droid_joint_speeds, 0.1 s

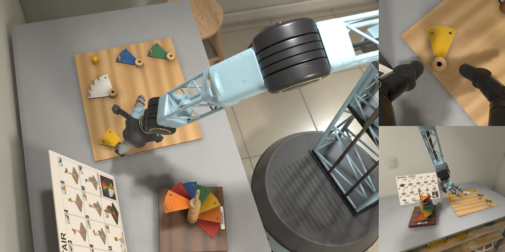R joints -1 71 -24 92 26 2 115, 771 -304 100, 23 -39 -89, -82 -57 4, 52, tips 0 -39 176, 30 124 157, 0 36 178, -30 121 160. Torso joints 775. Camera 987 345 1433, -27 -39 -88, -88 47 6

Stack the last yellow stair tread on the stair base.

[0.04, 0.13, 0.03, -0.09, 0.03, -0.05, -0.01, 0.66, 0.000, 0.000, 0.000, 0.000, 0.000, 0.000, 0.000, 0.000, 0.000, 0.000, 0.000, 0.000, 0.000]
